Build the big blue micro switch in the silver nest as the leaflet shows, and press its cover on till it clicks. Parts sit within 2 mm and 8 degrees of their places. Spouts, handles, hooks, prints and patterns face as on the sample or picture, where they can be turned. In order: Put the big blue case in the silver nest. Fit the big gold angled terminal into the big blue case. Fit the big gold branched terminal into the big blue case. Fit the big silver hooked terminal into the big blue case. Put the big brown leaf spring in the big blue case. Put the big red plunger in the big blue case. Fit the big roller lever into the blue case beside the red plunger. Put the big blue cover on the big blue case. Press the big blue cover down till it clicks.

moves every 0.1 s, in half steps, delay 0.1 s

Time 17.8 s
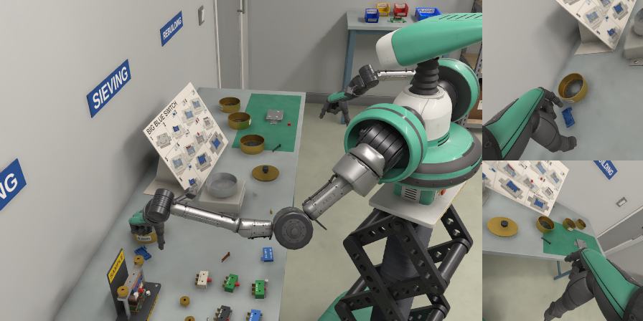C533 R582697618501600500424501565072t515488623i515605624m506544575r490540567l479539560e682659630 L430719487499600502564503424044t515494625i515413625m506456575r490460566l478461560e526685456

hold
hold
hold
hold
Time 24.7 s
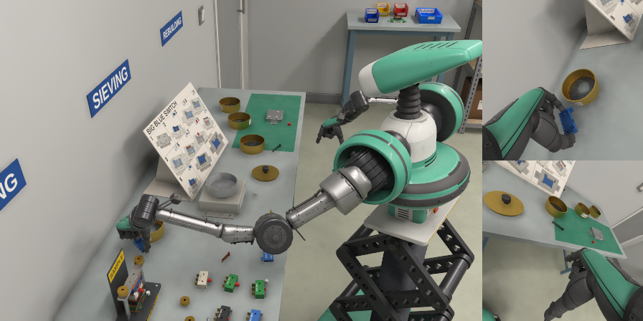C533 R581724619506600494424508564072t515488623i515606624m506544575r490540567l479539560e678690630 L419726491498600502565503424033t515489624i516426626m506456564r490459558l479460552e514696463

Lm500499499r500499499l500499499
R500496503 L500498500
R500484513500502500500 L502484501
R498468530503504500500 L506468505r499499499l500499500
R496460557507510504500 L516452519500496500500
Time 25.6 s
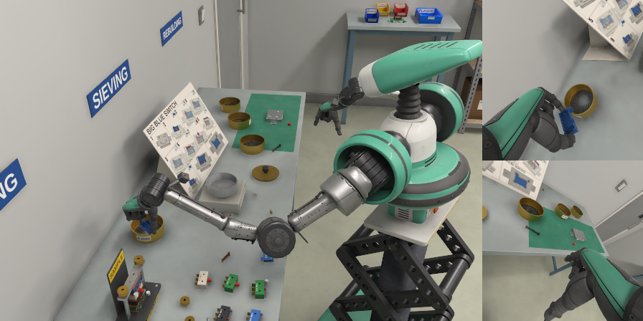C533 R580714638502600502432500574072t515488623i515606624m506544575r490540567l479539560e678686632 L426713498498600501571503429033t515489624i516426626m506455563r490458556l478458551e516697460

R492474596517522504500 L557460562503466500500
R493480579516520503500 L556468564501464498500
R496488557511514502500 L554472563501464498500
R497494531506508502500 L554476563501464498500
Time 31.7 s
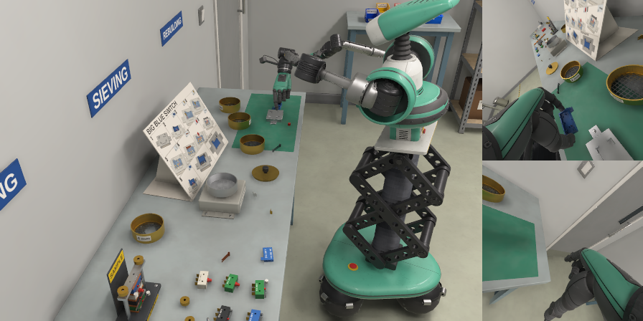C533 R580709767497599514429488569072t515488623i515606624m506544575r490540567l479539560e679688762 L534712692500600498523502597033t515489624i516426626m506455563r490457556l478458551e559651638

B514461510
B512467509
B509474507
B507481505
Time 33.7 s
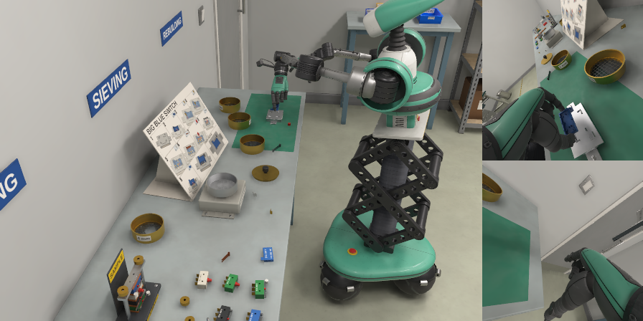C533 R567715772488594531424471558072t515488623i515606624m506544575r490540567l479539560e665699782 L533723709501600498518502598033t515489624i516426626m506455563r490457556l478458551e561660658

R444534412529490515500
R444534415529490515500
R446534419528490513500e443530453 L500498500
R455528433522490514500
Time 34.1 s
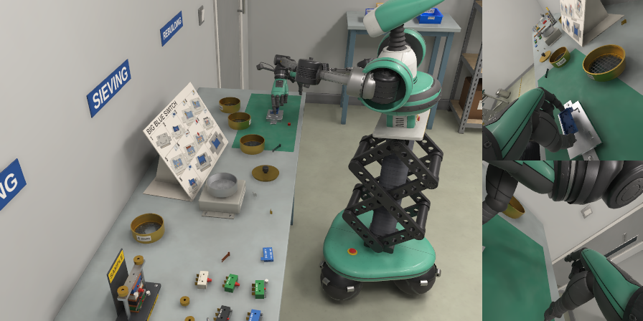C533 R554721755477584549424453544072t515488623i515606624m506544575r490540567l479539560e651709773 L533726709500600498517502599033t515489624i516426626m506455563r490457556l478458551e561663657

R468520451516492512500
R485510474
R495502490
R500500500500500500500
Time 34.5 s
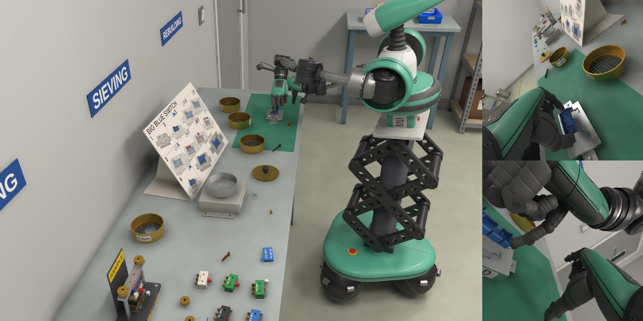C533 R547726744468575558426443534072t515488623i515606624m506544575r490540567l479539560e644712766 L533726709500600498517502599033t515489624i516426626m506455563r490457556l478458551e561663657

hold
L499500502
L498504506499502502500
L496510507497502500500e508518515
L498512506e507522511
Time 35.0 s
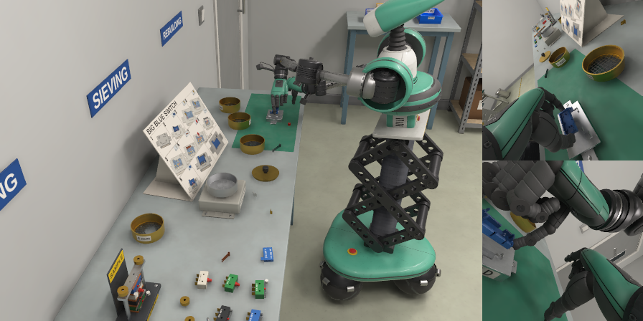C533 R547726744468575558426443534072t515488623i515606624m506544575r490540567l479539560e644712766 L532727710500600498517502598033t515489624i516426626m506455563r490457556l478458551e561663658

L499512502e502518504
R500498500 L500506500
hold
hold
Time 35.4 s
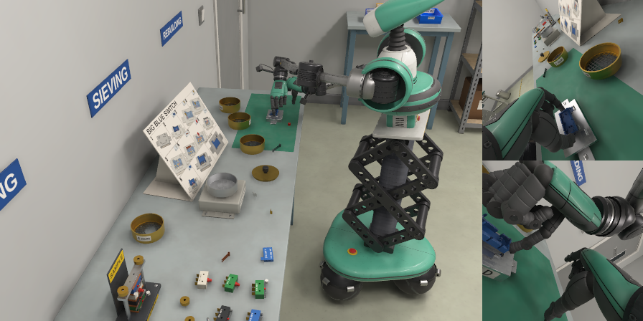C533 R547726744468575558425443534072t515488623i515606624m506544575r490540567l479539560e644712766 L532729710500600497518503598033t515489624i516426626m506455563r490457556l478458551e562667659

hold
L500502500
L500504500500498500500
L502506501
L502504501
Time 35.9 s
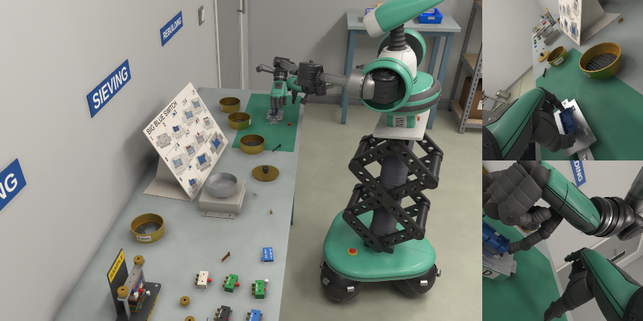C533 R547726744468575558426443534072t515488623i515606624m506544575r490540567l479539560e644712766 L532729710500600497517503598033t515489624i516426626m506455563r490457556l478458551e562667659

L500504500
L500504500e500510497
L500504500
L501504498
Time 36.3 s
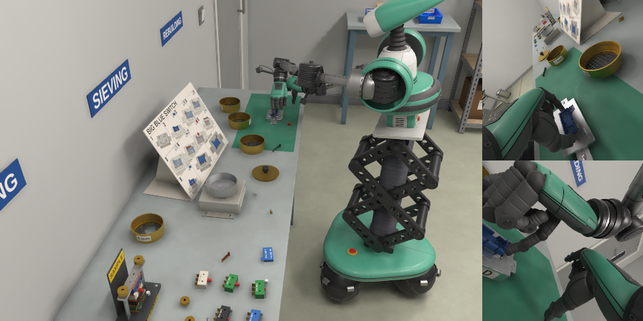C533 R547726744468575558426443534072t515488623i515606624m506544575r490540567l479539560e644712766 L532730711500600497517503599033t515488624i516426626m506455563r490457556l478458551e562668660

R500498500
L500502500
L500502500
hold
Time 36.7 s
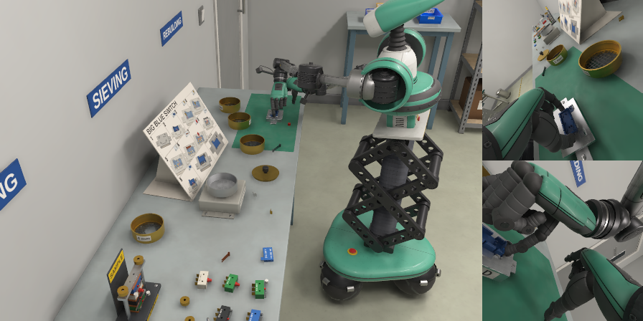C533 R547725744468575558426443534072t515488623i515606624m506544575r490540567l479539560e644712766 L532731711500600497517503599033t515489624i516426626m506455563r490457556l478458551e562669659

Lt501493500i500507499
Lt500498500i500502500
Lt500501500i500499500
hold
Lt500502500i500498500
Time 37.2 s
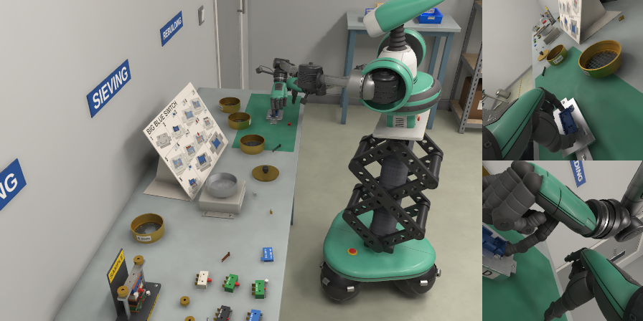C533 R547726744468575558426443534072t515488623i515606624m506544575r490540567l479539560e644712766 L532731710500600497517503599034t515489624i515425626m506455563r490457556l478458551e562669659

Lt500503500i500498500
Lt500507500i500493500m500500502r500501501l500501501
Lt500509500i500491500m500501505r500500503l500500503
Lt500508500m500500506r500501504l500501504
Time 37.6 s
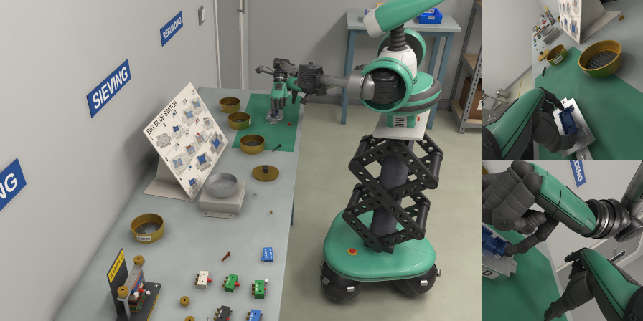C533 R547726744468575558426443534072t515488623i515606624m506544575r490540567l479539560e644712766 L532731710500600497517503599038t515491624i515422626m506455563r490457556l478458551e562669659

Lm500500506r500503505l501502506
Lm500500505r500503504l501502504
Lm500501505r500502504l501500502
Lr500500502l500500502
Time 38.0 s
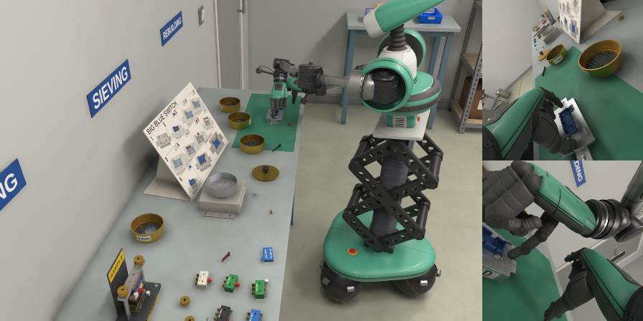C533 R547726744468575558426443534072t515488623i515606624m506544575r490540567l479539560e644712766 L532731710500600497517503599048t515498624i515415626m506456571r490460562l478460557e562669659

Lt501500501r500500502
hold
L500500500t501499501r500499502l501501501
L500490500t500499500
L500480500t500498500
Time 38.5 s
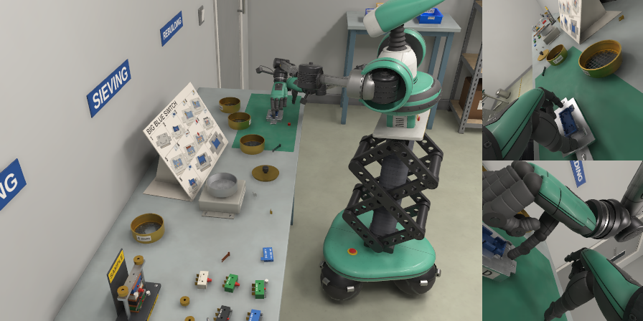C533 R547725744468575558426443534072t515488623i515606624m506544575r490540567l479539560e644712766 L532731710500600497517503599047t515498625i515415626m506456574r490460565l478461559e562669659

L498476499t500497500e500478497
L500478500t500497500e501476498
L500484500t500496500
hold
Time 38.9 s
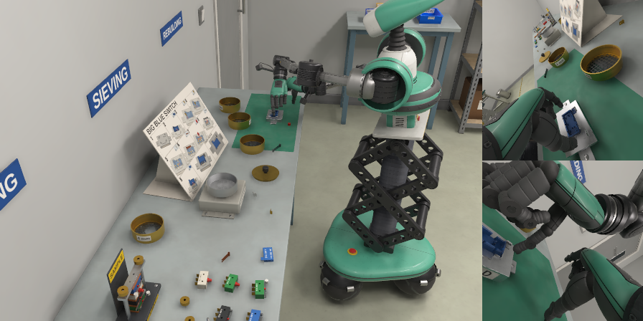C533 R547725744468575558426443534072t515488623i515606624m506544575r490540567l479539560e644712766 L532727711500600497517503599045t515495625i515415626m506456574r490460566l479461560e562665659

hold
hold
R505482491497498497500t500503501i500498501 L495484485500504500500
R511464481493496496500t500508501i500492501 L490466465500510500500e476464458
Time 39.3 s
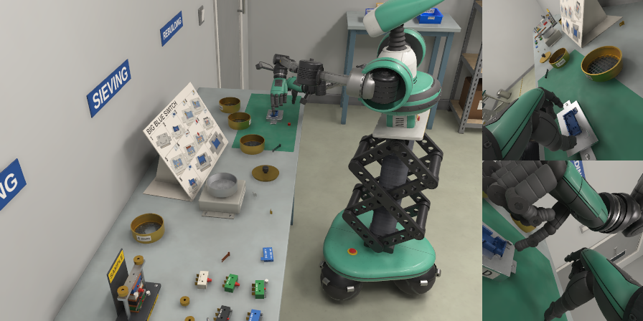C533 R547726744469575558425443534072t515488623i515605624m506544575r490540567l479539560e644712766 L532726710500600497517503598042t515493625i515415626m506456574r490460566l479461560e562665659

R518452463479490490500t500511501i500488501 L481456442499526502500e466434432
R527452450466482484500t500512500i500489500 L477456425497542500500e465430412
R531458445460478479500t500512500i500493499 L475460418496552499500e473428400
R529462448461476477500t500512500i500492499 L475460418496554499500e484426402
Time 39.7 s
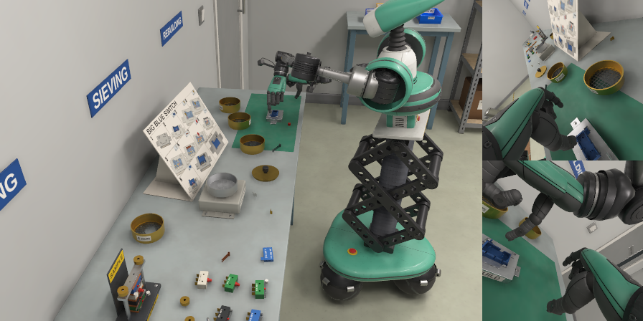C533 R551717736470587540418455535051t515501624i516591626m506544575r490540567l479539560e643711767 L528717698499600496538504592042t515492625i515415626m506456574r490460566l479461560e556654646

R526470448461476475500t500514500i500488500e493502499 L478466421494554498500e492438401
R525474450462476473500t500513500i500488500e482500490 L477468422494556498500
R520478459470482477500t500511500i500488500e484498488 L477468425494556500500
R516486469477486483500t500509500i500488500 L477472425496556502500
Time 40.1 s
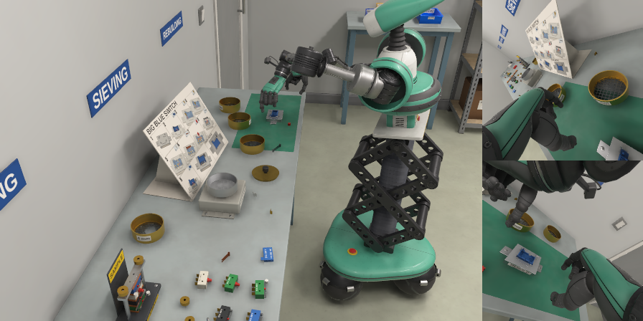C533 R557711724483598511406480529029t515517624i515578625m506544575r490540567l479539560e641711766 L522710681498600493572506570042t515492625i515414626m506456574r490460566l479461560e553641625

R509492484488492490500t500508500i500490500 L479470426496556502500e515494378
Rt500503500i500495500 L479472426496558502500
Rt500503500i499497500 L479472426496558502500
R500498500t500502499i500496499l500501499 L479472426495556503500
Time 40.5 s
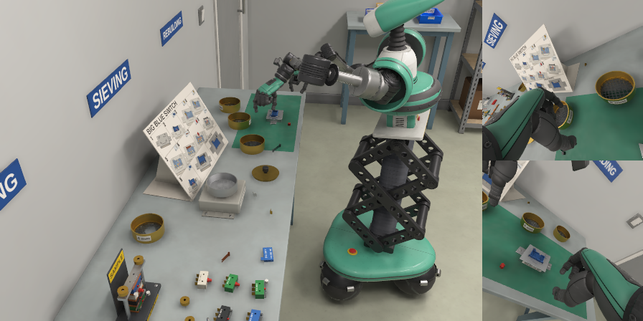C533 R559710721488599503404488526016t515525624i516568625m506544575r490540567l479539560e639711764 L518705666494600493593509535042t515492625i515414626m506456574r490460566l479461560e556639599

Rt501513497i502486497m500500497r500500498l500501498 L479474426496556505500
Rt500501500i500498500m500500499r500500499l500500499 L481474431496556505500
Rt501509498i501492498m500500498r500500498l500500499 L484480442497546503500
Rt499495501i498507501m500500502r500500501l500500501 L488484456497534503500
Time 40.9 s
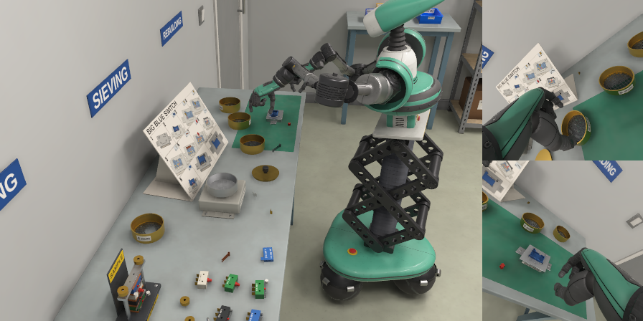C533 R559709721488599503404488526006t516531623i516561624m506544573r490540565l478539559e639711764 L513700651488599494599511495042t515492625i515414626m506456574r490460566l479461560e567646574

Ri499506501 L492492475499518502500
hold
Rt500498501
hold
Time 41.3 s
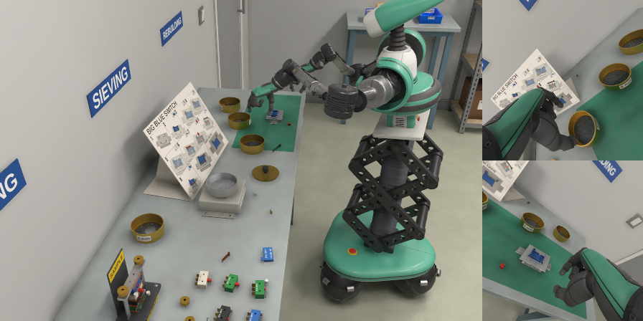C533 R559710721488599503404488526012t515528624i515566625m506544575r490540566l478539560e639711764 L512698647487599494598512484042t515492625i515414626m506456574r490460566l479461560e573652565

hold
B501505506
B503513515
B505524527
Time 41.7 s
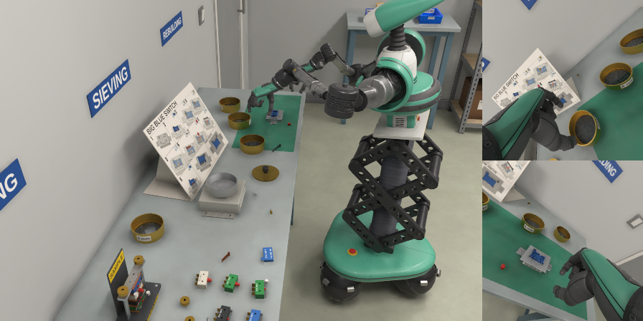C533 R558709719488599503404488525012t515527624i515566625m506544575r490540566l478539560e638711764 L512698645487599494598512485042t515492625i515414626m506456574r490460566l479461560e573652564

B507534538
B508543549
B509550557
B510556565
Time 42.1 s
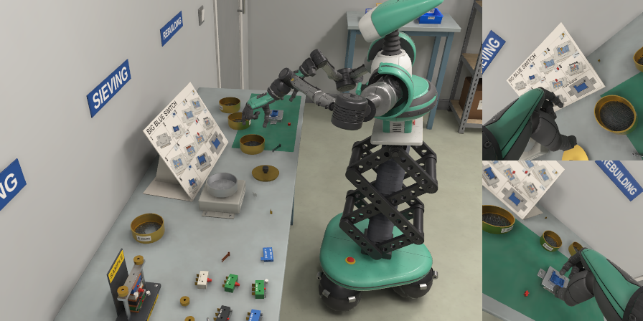C533 R543710695488599502402488513012t515528624i515566625m506544575r490540566l478539560e620711750 L506698615488599492599512497042t515492625i515414626m506456574r490460566l479461560e576652545

L501498498 B510562571
B511566576
B511569579
B511571581
